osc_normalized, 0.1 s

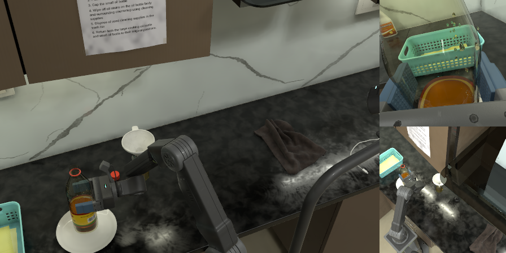R 356 330 181, 13 99 0, 99 -13 -1, 74. Camera -607 398 1336, 67 -30 -68, -40 -92 2

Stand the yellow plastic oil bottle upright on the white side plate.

[-0.003, -0.001, -0.042, 0.000, 0.000, 0.000, -0.47]
